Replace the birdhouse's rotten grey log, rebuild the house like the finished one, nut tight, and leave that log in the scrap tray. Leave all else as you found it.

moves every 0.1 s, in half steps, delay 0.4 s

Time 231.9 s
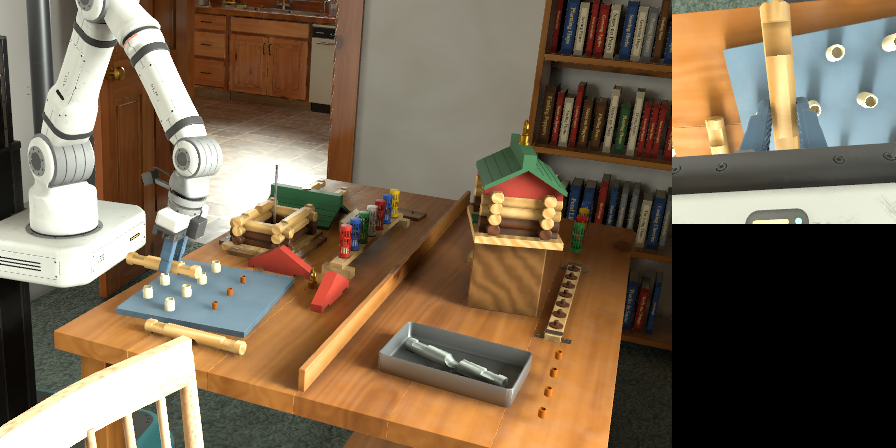C519 R433647603475597509537501593024e395526638

R553494603
R553494603
R552494602
R552494602
R553494603
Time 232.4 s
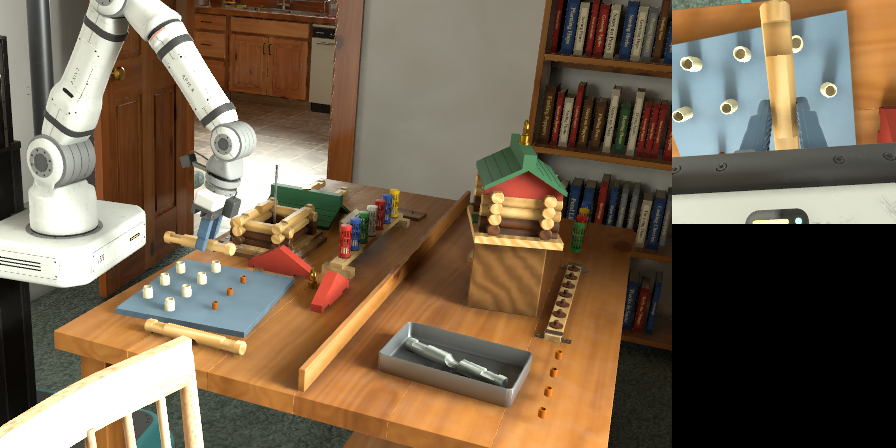C519 R446644629475596509536501593024e398524651

R555494604
R553492603
R552492602
R550494596
R540496579
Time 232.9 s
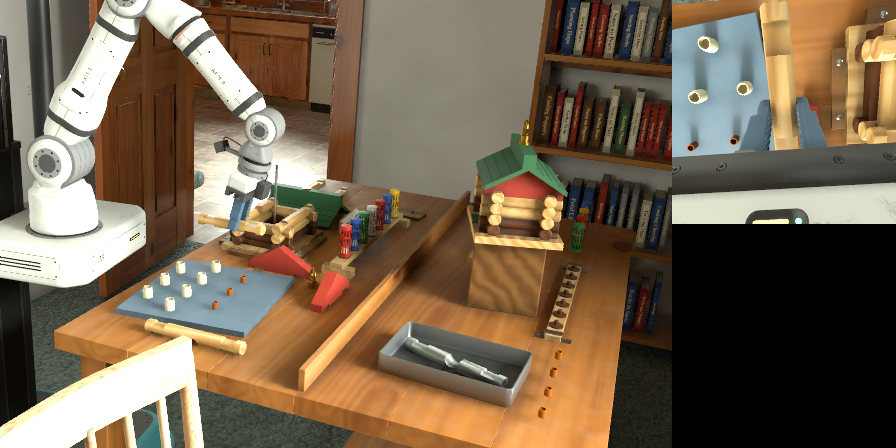C519 R458642656475597509537501593024e403525661

R528498556
R514500527
hold
R502502501501500498500
hold
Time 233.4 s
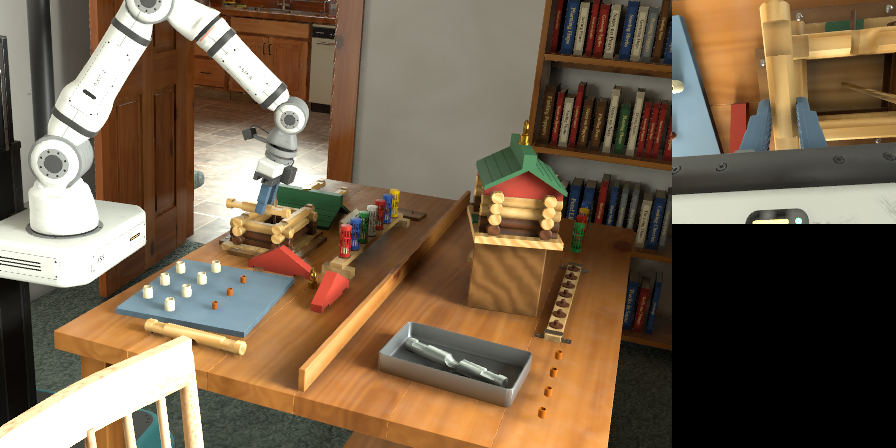C519 R470640679475597509536501593024e409528670

hold
R500518500
R500532500
R502536501
R500528500
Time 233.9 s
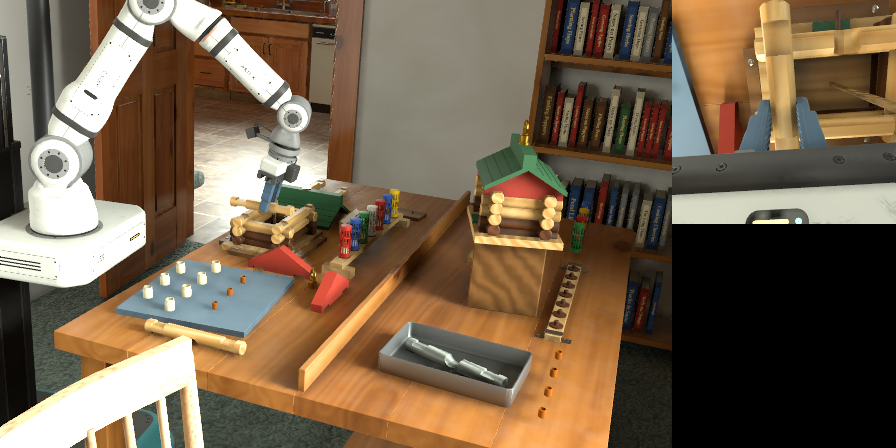C519 R471640681476597509537500593024e410528672

R500522500
R500520500
R500514500
hold
hold
